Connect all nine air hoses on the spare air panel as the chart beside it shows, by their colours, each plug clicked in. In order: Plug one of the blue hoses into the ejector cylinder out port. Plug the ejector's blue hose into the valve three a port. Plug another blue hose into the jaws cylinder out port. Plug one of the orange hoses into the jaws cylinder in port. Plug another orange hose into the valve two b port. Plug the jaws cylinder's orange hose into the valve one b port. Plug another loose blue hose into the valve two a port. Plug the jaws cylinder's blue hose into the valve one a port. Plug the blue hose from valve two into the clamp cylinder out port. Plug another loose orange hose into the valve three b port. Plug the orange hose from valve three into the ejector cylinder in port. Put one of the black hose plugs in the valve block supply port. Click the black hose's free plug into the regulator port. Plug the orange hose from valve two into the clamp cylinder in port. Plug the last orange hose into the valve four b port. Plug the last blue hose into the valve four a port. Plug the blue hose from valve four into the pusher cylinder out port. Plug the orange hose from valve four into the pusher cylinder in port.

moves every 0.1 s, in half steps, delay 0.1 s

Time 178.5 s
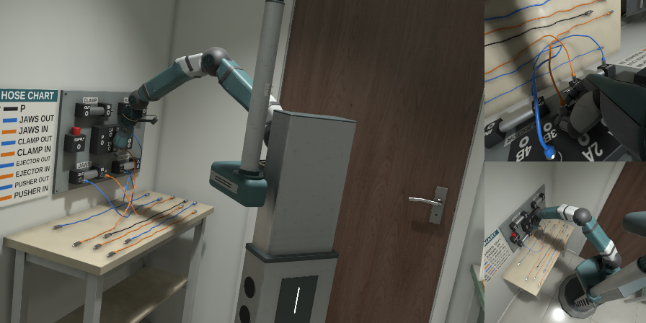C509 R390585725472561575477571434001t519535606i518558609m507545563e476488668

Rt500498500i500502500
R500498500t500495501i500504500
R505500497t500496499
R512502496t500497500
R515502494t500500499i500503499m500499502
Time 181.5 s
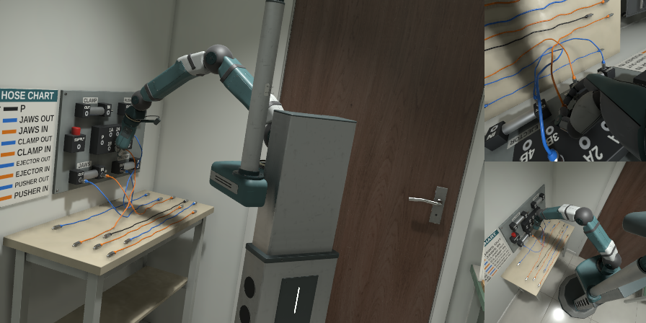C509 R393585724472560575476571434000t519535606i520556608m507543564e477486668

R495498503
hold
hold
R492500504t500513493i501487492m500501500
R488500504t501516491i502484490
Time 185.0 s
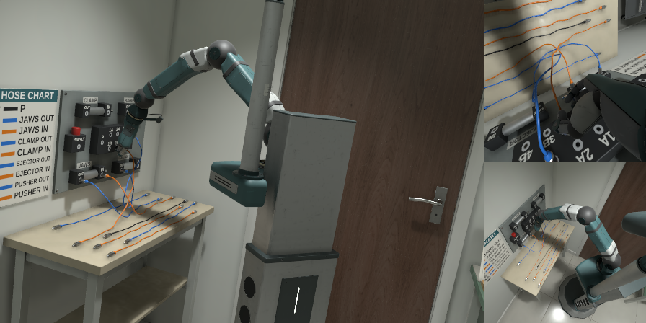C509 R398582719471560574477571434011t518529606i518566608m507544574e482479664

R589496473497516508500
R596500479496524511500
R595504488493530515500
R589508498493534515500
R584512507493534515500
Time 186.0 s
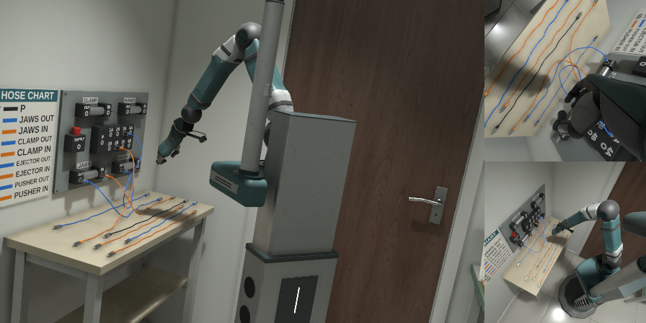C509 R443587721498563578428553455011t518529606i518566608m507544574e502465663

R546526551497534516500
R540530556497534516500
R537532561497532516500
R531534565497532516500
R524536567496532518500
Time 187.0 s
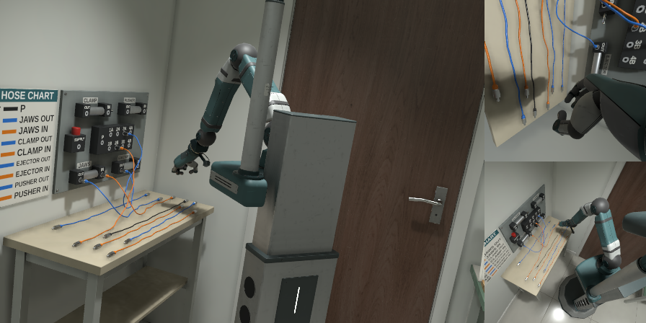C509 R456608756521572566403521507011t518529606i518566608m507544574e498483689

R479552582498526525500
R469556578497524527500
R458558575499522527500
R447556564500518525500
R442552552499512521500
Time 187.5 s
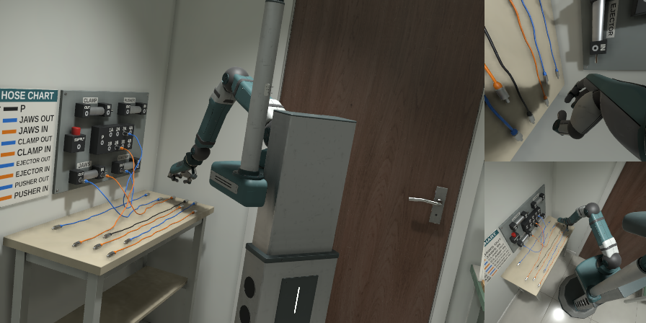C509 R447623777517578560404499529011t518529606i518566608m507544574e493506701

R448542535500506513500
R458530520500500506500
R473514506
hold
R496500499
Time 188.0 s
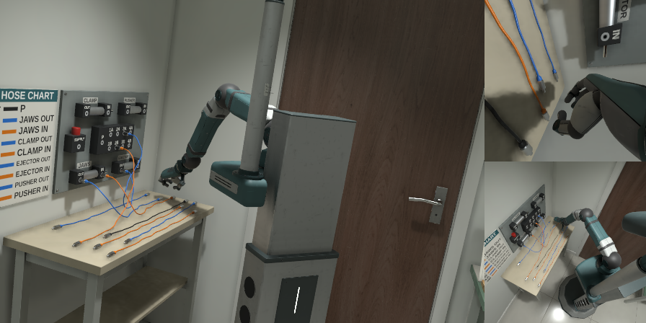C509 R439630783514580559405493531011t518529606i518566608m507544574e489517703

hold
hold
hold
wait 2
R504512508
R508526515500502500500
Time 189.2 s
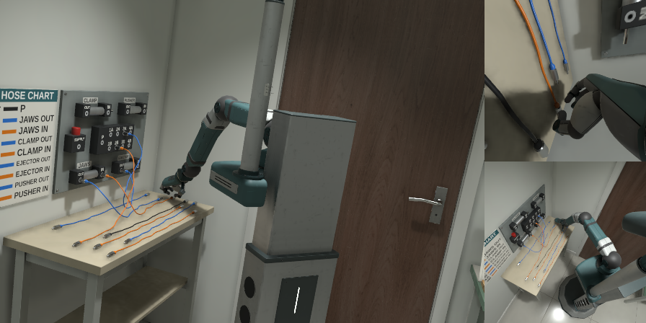C509 R441642789516580558406493534011t518529606i518566608m507544574e490530707

R503516505
R501506503
R500502500500500500500
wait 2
Rt500499501
Rt500504501i500495500
hold
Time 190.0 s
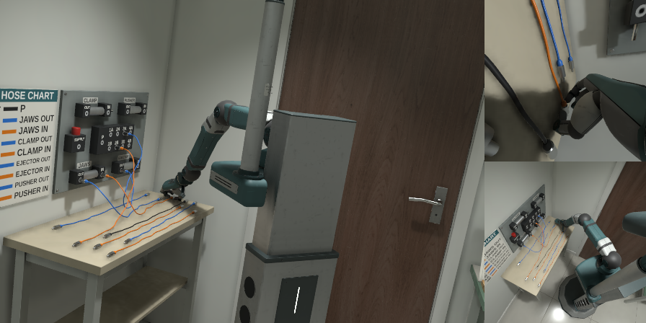C509 R441644790516579559406493534011t517529606i518566608m507544574e490532707

Ri500495500
Rt501503500i501494500
hold
Rt501502500i501494500
Rt501500499i501497498
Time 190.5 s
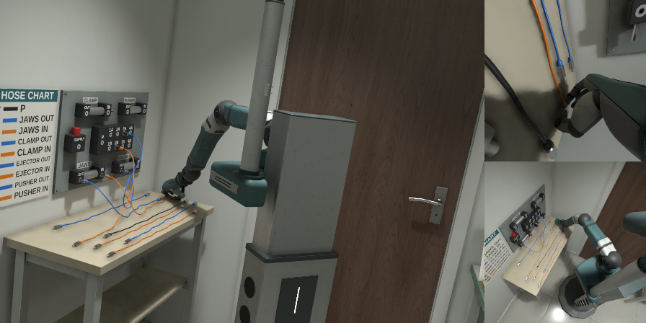C509 R441644790516579559406493534003t517533607i518558609m507544574e490532707

Rt501506496i501493495m500500497
Rt501511493i502489492
Rm500500497
Rt501508496i502491495m500500497
Rt501504498i501494497m500500497
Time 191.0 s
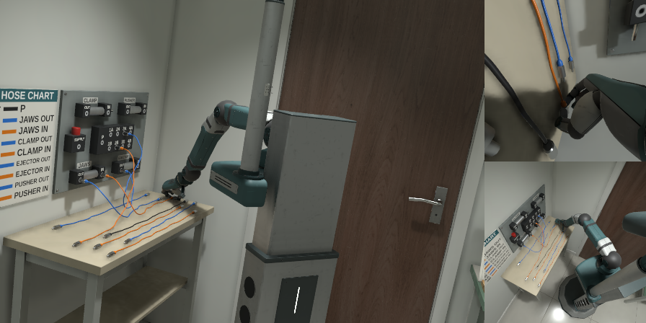C509 R441644790516579559406493534002t517534606i518558608m507544571e490532707

Rm500500497
Rm500500497
Rm500500497
Rm499496501
hold
hold
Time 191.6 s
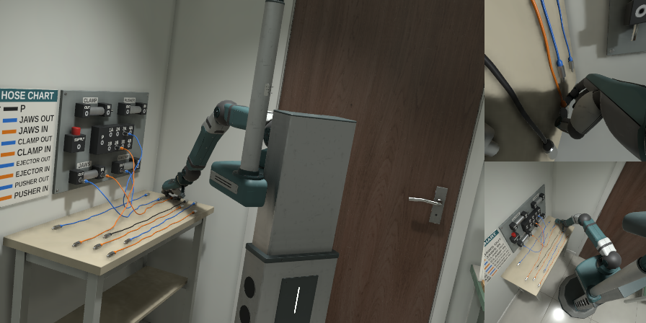C509 R441644790516579559406493534000t517534606i518558608m506540569e490532707

Rm500497503
hold
Rm500498503
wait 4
R508492496
R518482489500502500500
R531468483500502500500
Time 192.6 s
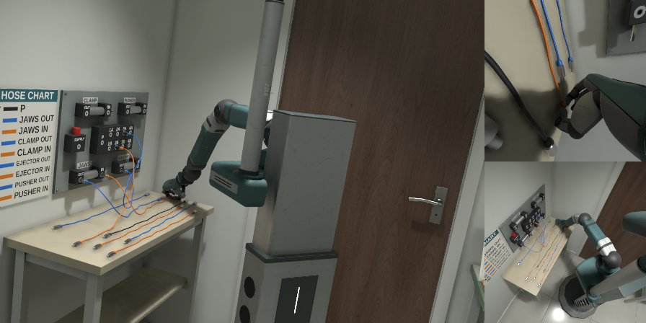C509 R443643788516579559406493535000t518533606i518558608m506537572e491529707

R539456473499500496500
R544444458501494490500
R547434442502488482500
R543432428502482475500
R533434420501478473500
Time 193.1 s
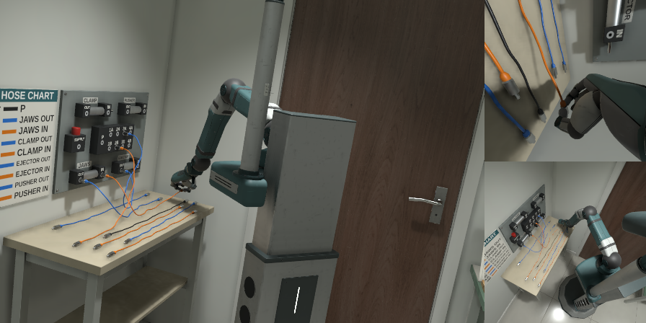C509 R454627775520576562404504527000t518533606i518558608m506537572e494506702

R524438417501474473500
R515440417500472475500
R507444416502472475500
R499450415501470477500
R493454420501468477500
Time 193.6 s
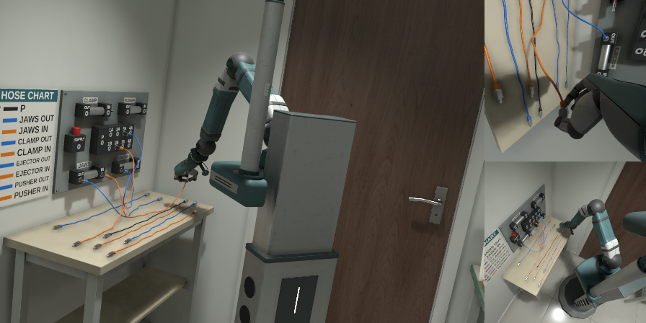C509 R457611752520570569403526501000t518533606i518558608m506537572e497484689

R488456422501468479500
R481458426502468482500
R476460427502466482500
R473464430502466482500
R469466435501466484500
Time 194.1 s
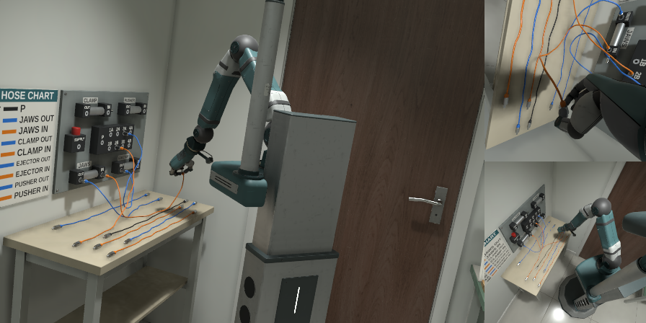C509 R452600732509565576414543473000t518533606i518558608m506537572e498472674

R462468437503466484500
R459468440503466484500
R453470444503466484500
R448472447503466486500
R443474451504466487500
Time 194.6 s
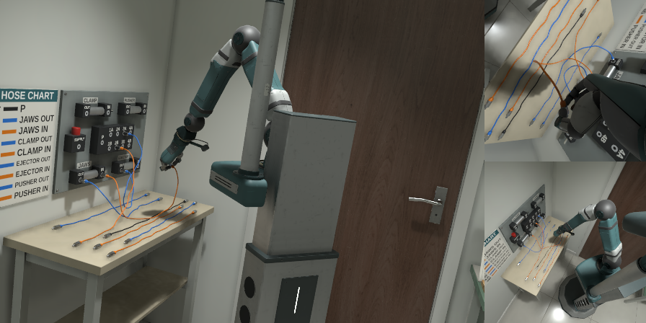C509 R440591716493562578434556450000t518533606i518558608m506537572e499466663

R439476456504464487500
R430478464505464485500
R424480470505466485500
R414484480504466487500
R409486488505468485500
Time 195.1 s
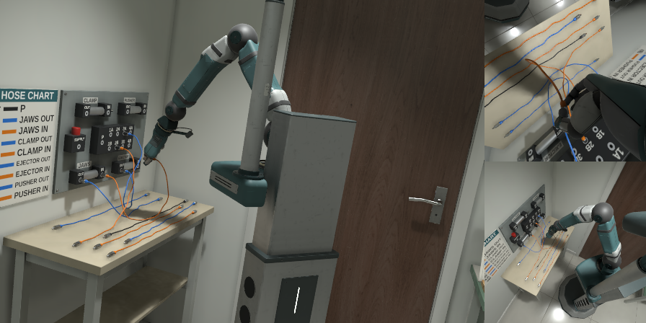C509 R420585708476560576462566436000t518533606i518558608m506537572e493468659

R407488500504472487500
R408492509505476491500
R424496512504484495500
R446498509501492498500
R473498504
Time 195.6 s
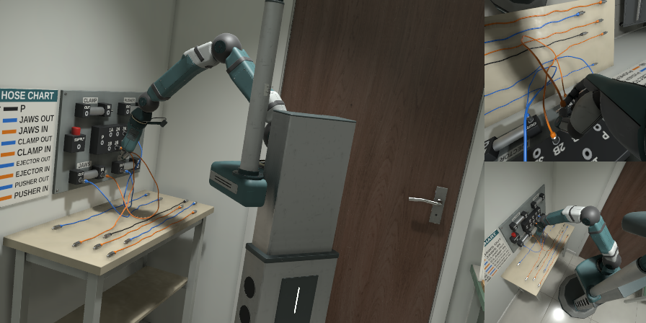C509 R398584709467560573480571432000t518534606i518558608m506537572e482477661

hold
R500498500
hold
hold
R500500500500500500500
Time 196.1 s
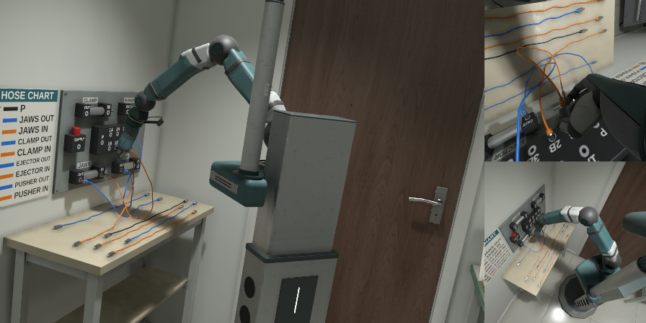C509 R397584710467560573480571432000t518533606i518558608m506537572e481478661

hold
hold
hold
R489502507
R477504511499500497500
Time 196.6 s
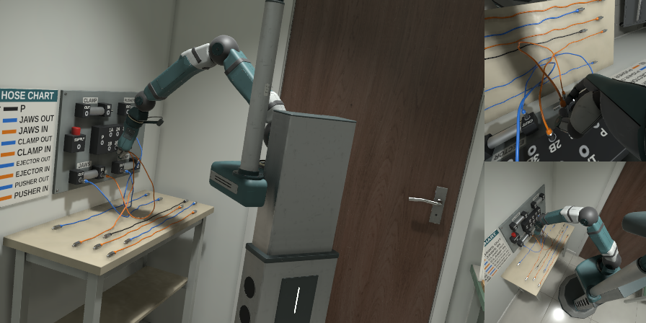C509 R396584710467560573480571433000t518533606i518558608m506537572e481479661

R468506513497500495500
R468506513
R476504509
R484500505500500500500
R491500503
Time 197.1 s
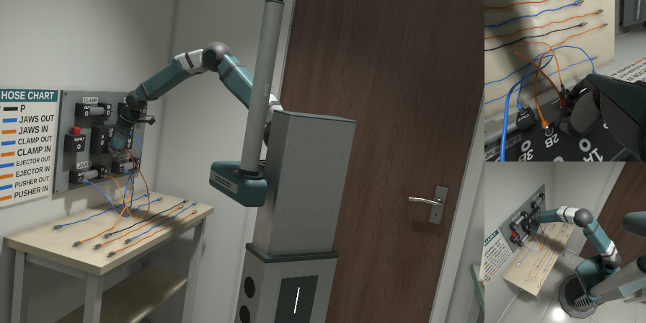C509 R389585713468562572482571432000t518533606i518558608m506537572e476485663

R492500504
hold
R495500503
R493500502
R493498502
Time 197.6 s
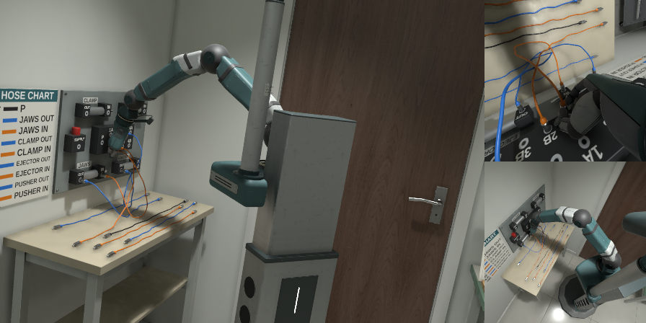C509 R388585713469562572482571432000t519534606i518558608m506537572e475486664

hold
hold
hold
hold
R502500501
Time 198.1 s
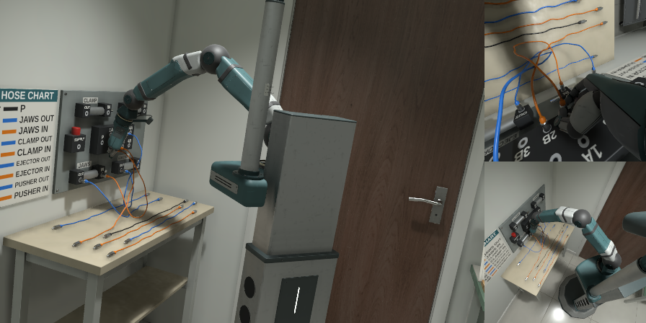C509 R387585713468562572482571432000t519534606i518558608m506537572e475486664

R507500498
R509502499
R504504501
R499504504
R495502503
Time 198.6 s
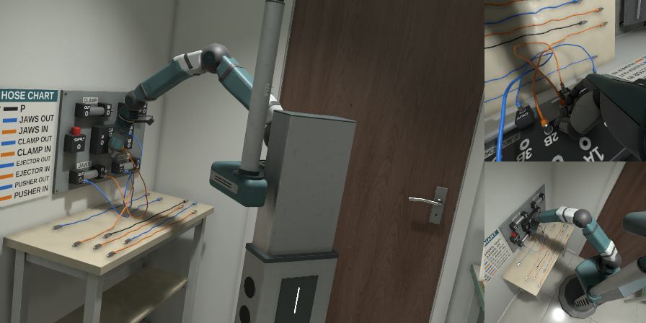C509 R388585713468562572482571432000t519534606i518558608m506537572e475485664

R493500502
R495498503
hold
hold
hold
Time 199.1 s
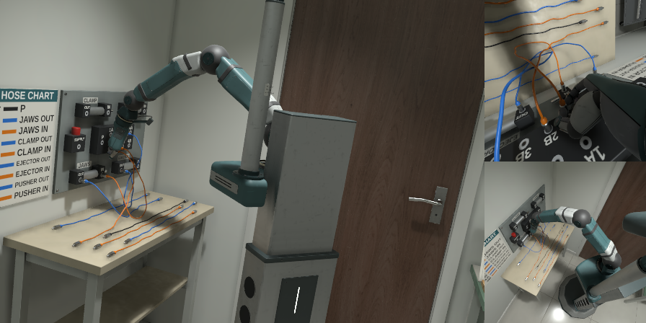C509 R387586714469562572482571432000t519534606i518558608m506537572e475486664

R496498501
R498498499
R504500499
R507498498
R505494497
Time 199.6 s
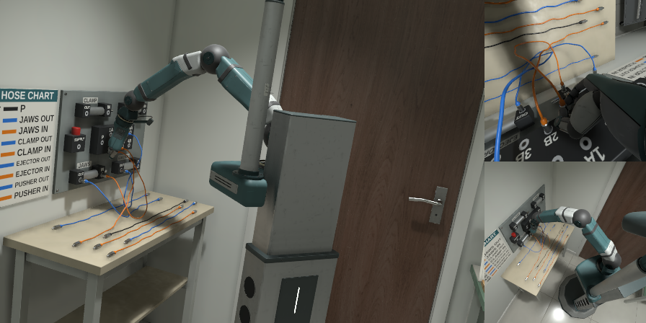C509 R388585714468562572482571432000t519534606i518558608m506537572e475486664

hold
R496498499
R493500502
R495500503
R497498503
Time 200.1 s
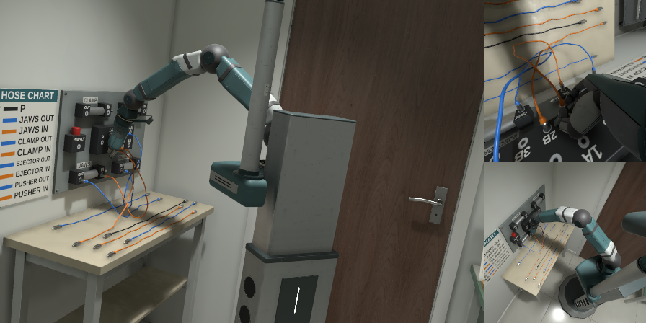C509 R387585714468562572482571432000t519534606i518558608m506537572e475486664

R497498501
hold
hold
hold
R498500499t499502499i500498499m500506502
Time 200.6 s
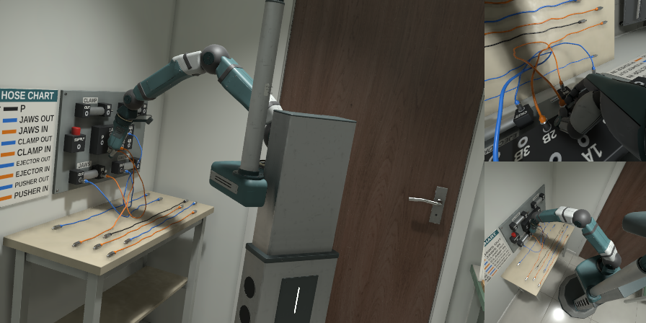C509 R387585714468562572482571432000t519534606i518558608m506537572e475486664

Rt499506498i501494497m500505501
R495498503t500510496i502491495m501503499
R491498503t501514493i503487492m501500497
R488500504t501515492i503485491m500500497
R488500504t501517490i504484489m500500497
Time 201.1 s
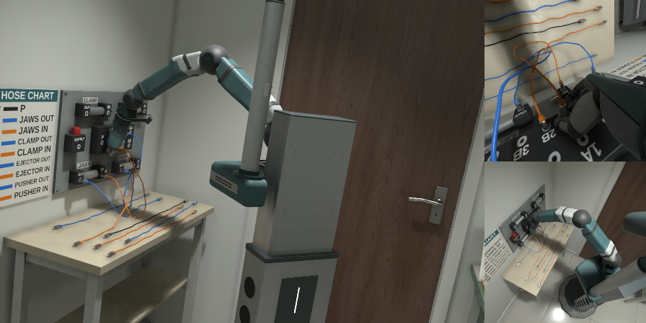C509 R386585714468562572482571432000t519534606i518558608m507541570e474487664

R491500503t501519489i504482488m500500497
Rt500521487i504480487m500500497
R497500503t500521487m500500497
R502500501
Rm500501498
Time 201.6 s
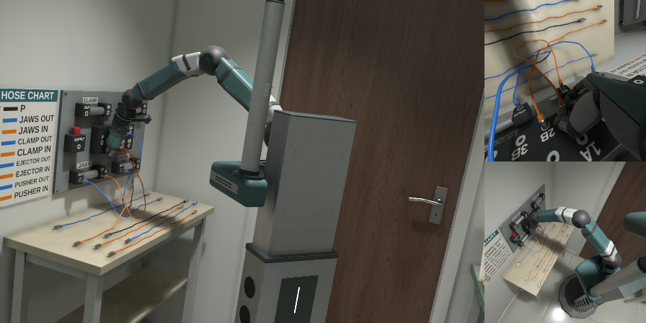C509 R386585714468562572482571432000t520534607i519557608m507542566e474487664

Rt500520488i504482488m500501498
Rt499516490i503485490m500501498
Rt499512493i502489493m500501498
Rt499510494i502490494
R502498501m500501499
R503496499m500502499
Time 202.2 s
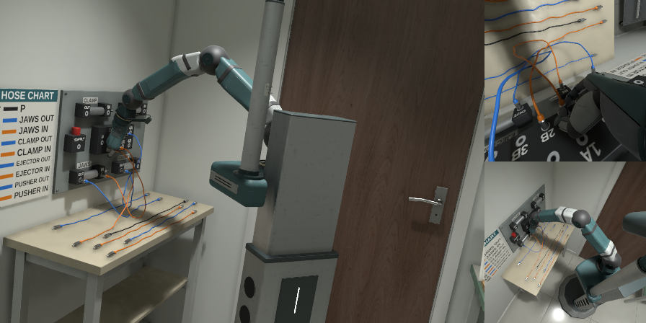C509 R386585714468562572482571432002t519534607i518557608m507544563e474487664

R498496499
R495496503
R491496503500500500500t499512493i502488493
R488496504t500514492i503486491
Rt500516491i504484490
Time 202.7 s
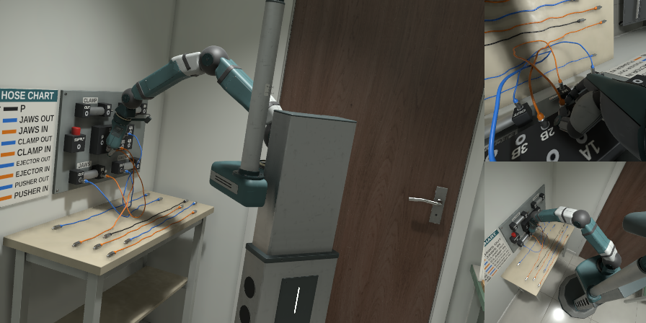C509 R385584714469562572482570431003t519534606i518558608m507545562e474488664

Rt500518489i504482488
R497498501t500520488i504481487
R502500501t501521487i505480486
R503500499
Rt500519488i504481487
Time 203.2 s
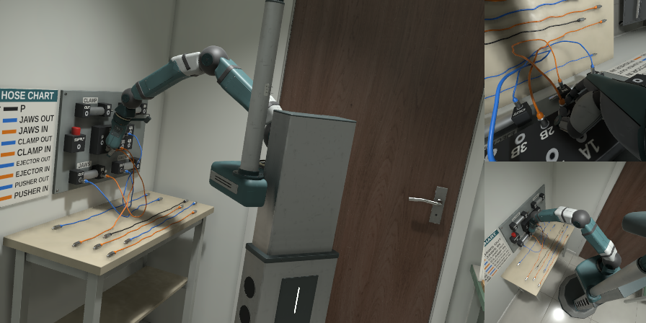C509 R385584714468562572482571431002t519535607i518558609m507545562e474487664

Rt500515491i504485490
Rt499511494i502488493m500501499
Rt499509495i502489494m500500499
hold
Ri502490494m500499501
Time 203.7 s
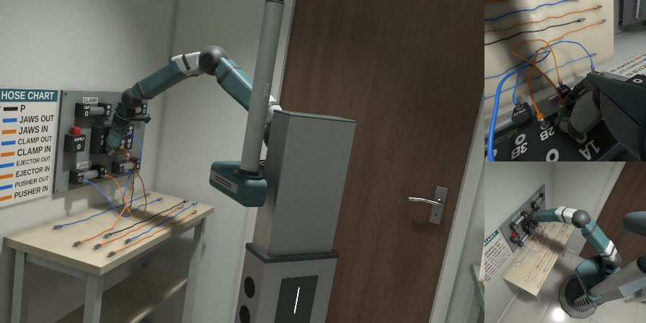C509 R385584714469562572482571431003t519534607i518558609m507545561e474487664

Rt500505498i501495497m500500501
Rt500499500i500501500m500501500
Rt500498500i500502500
Rt500496500i499504500
hold
Rt500499500i499504500m500499501
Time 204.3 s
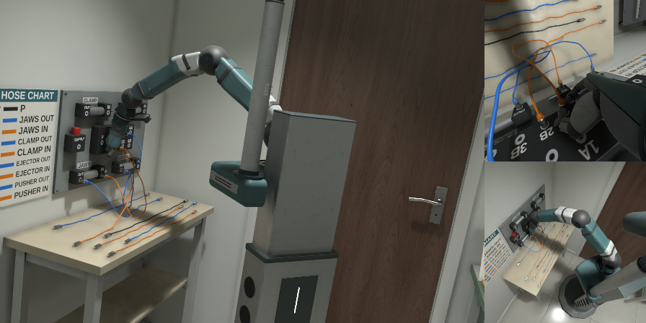C509 R385584714468562572482571431007t519531607i518561609m507546562e474487664

Ri500502499m500499505
Rt499501500m500498509
hold
Ri500499500m500499507
R504500499
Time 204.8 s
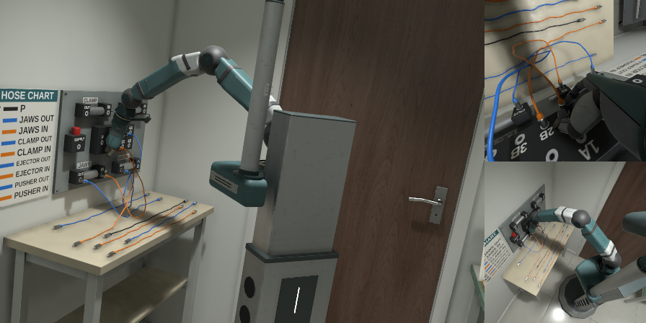C509 R385584714468562572482571431008t518531607i518563608m507544569e474487664

R512502496m500500503
R516500495
R516500495
R512500496
R507502498
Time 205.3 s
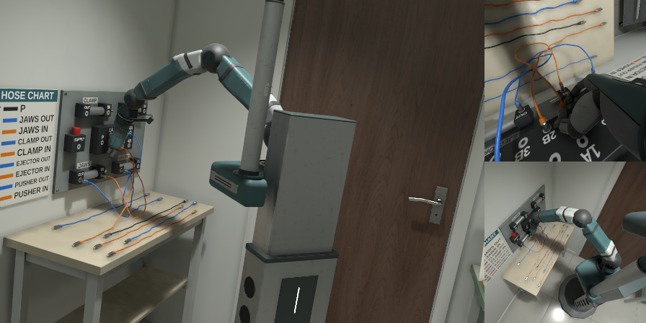C509 R389585713468562572482571432007t518531607i518563608m507544574e476485663

R503500499
hold
hold
Rt500501500i500498500
R501500503t500505500i501495500
R501502503i501495500
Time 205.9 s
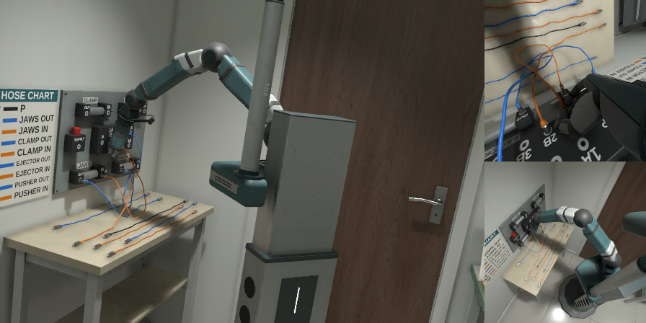C509 R389585713469562572482571432005t518533607i518561608m507544574e476484663

Ri501494500
Rt500499500i501494500
R500498500t500500498i500497498
Rt500504496i500496496m500500497
R497496501
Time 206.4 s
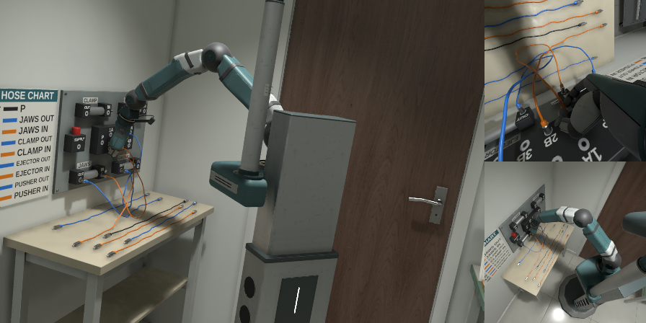C509 R389585713469562572482571432001t518534606i519556608m507544574e476484663

R494496500t500504498i501496498m500500497
R493496502t500504499m500500497
R493498502t500505499i501495498m500500497
Rt500506498i501494498m500500497
Rt500507497i501493497m500500497
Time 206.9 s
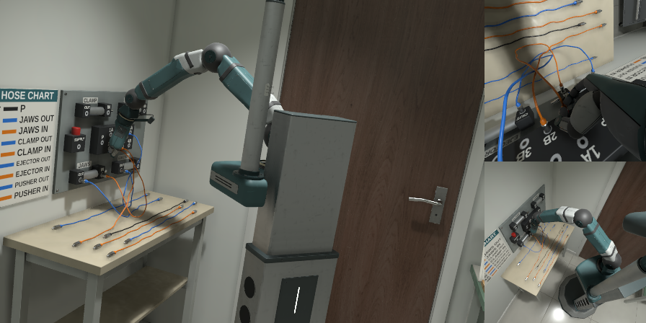C509 R389584713469562572482571431000t519535606i519556608m507544568e476485663

Rt499508496i501492496m500500497
Rt499509496i501491495m500500497
Rm500500497
Rm500501498
R492498504t500512494i502488494
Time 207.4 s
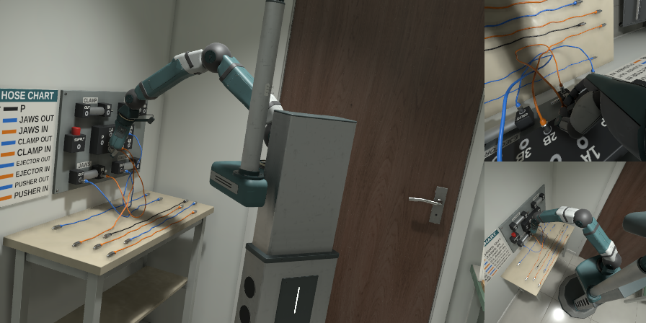C509 R389584712469562572482571431000t519535606i519556608m507544564e476485663

R490498505t501516491i504484490
R488500504t500517490
R486500504
R483498507
R480498508
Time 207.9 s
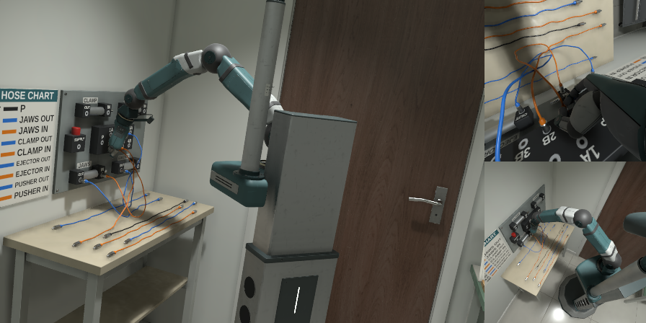C509 R388584712469562572482570431000t520535606i519556607m507545563e475486663

R480498510
R489498507
R494496504
R495496503
hold
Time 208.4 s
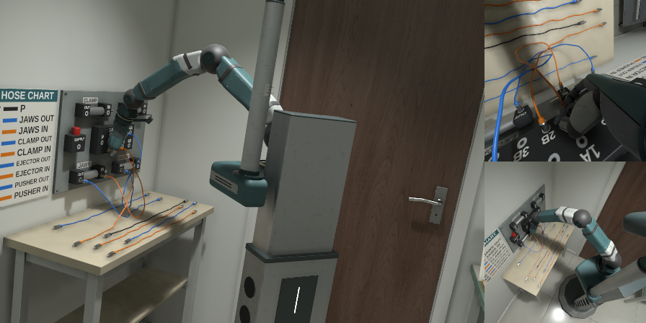C509 R387584713469562572482570431000t520535607i519556607m507545563e475486663

hold
R502496501t500516490i503485491m500500499
R509496499t500514491i503487492
R509498499t500513492i503488492
Rt500512493i502488493
Ri502489493
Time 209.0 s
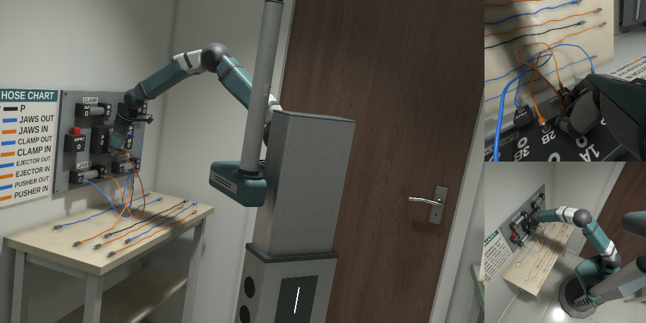C509 R388584713468562572482571431000t518535607i519556608m507545562e476485663

Rt501511494
Rt501511494i498490494
Ri495493496
R503500497
hold
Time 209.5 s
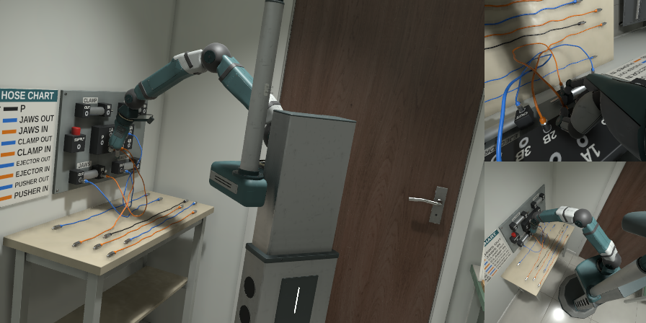C509 R389584713469562572482571431000t517536606i522554608m507545562e476485663

Ri501490494
hold
R497496497t501509496
hold
Rt500510495i499492495
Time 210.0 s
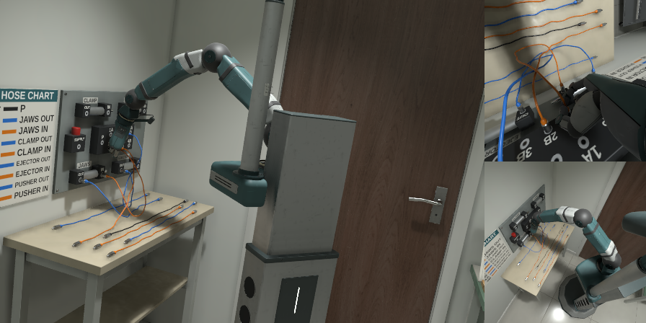C509 R389584713469562572482570431000t519538606i522552607m507545562e476485663

hold
Rt500510495
Ri502491494
hold
R496496499
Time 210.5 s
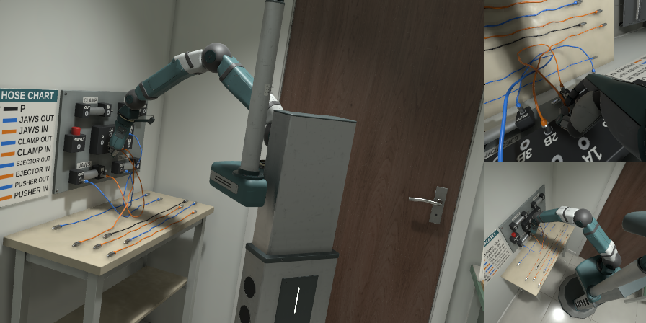C509 R389585713469562572482570431000t518538606i519552608m507545562e476485663

hold
hold
hold
hold
Rt501509496i502492495m500500501
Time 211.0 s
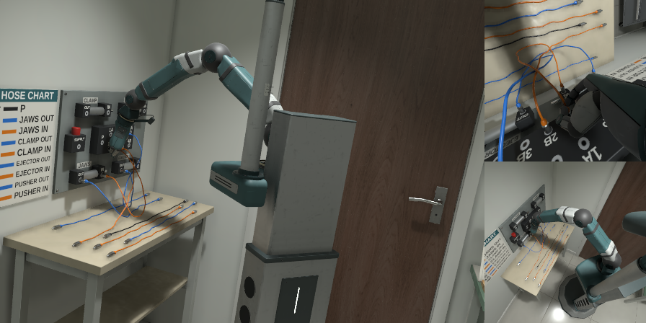C509 R389585713469562572482570431000t518538606i519552608m507545562e476485663

Rt500502498i500500497m500499504
Rt500494500i499509499m499499510
Rt499490502i498513500m499500508
Rt499489503i498512500m500500505
Rt499494501m500500502
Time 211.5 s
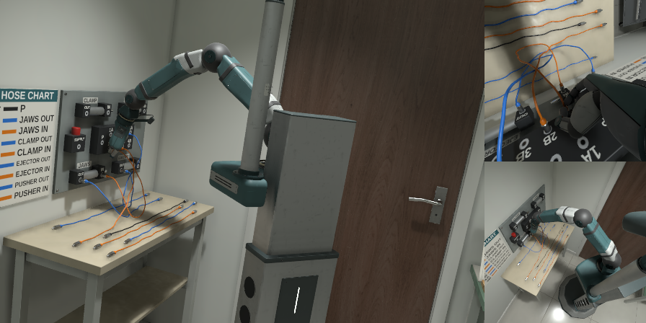C509 R388584712468562572482571431007t518531607i518562607m506544571e476485663

Rt500499499i500502500m500500502
Ri500499500m500500503
hold
hold
R503496497
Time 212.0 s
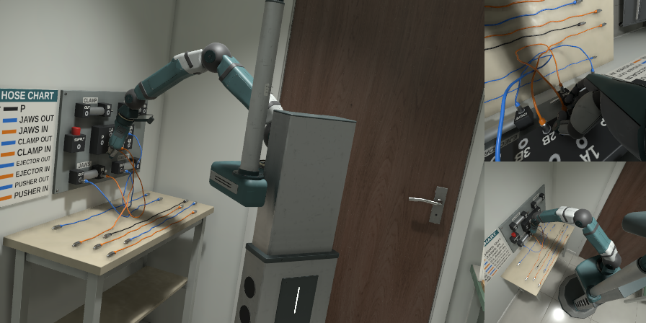C509 R388584712468562572482571431012t517528606i517566607m506544574e476485663

R506488487
R518482479500498500500
R537484472
R556488470499502502500
R577492471497508503500
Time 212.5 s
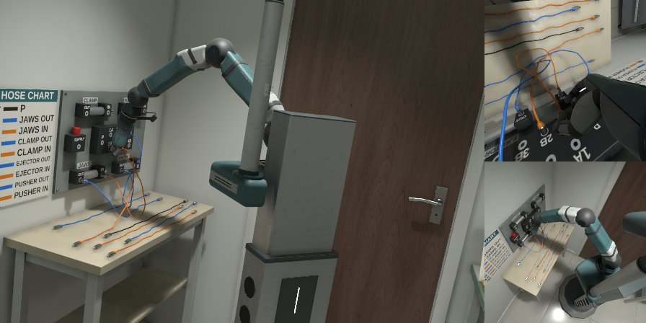C509 R394581708468562572482570431012t517528606i517566607m506544574e482477659

R593498474496518507500
R599502483494526511500
R598506491492532512500
R591510499492534512500
R583514509494534513500
